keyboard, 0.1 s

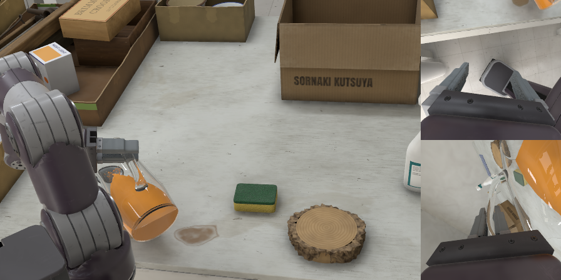R -237 774 1067, 98 19 11, -21 93 29, 19. L -571 806 848, 33 90 28, 81 -12 -57, 94. Camera 993, -6 58 81, 100 10 0

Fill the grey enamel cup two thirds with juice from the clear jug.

R> r1 x8
